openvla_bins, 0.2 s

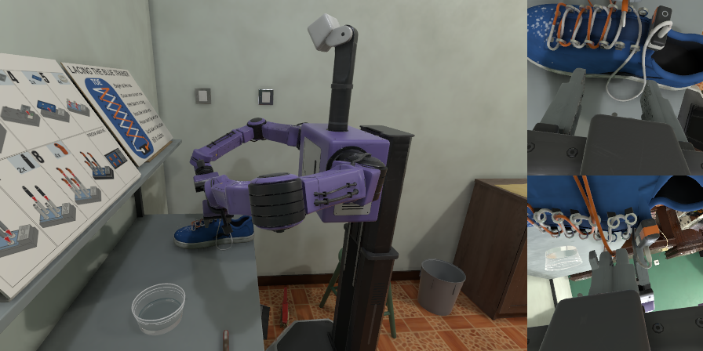R -188 106 1033, 31 83 -46, 94 -18 30, 4. L -160 159 960, -17 56 81, 97 -6 25, 60. Base. Camera 567, 2 -95 -31

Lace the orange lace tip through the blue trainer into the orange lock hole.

128 130 128 128 128 128 0 128 128 128 128 128 128 163 128 128 128
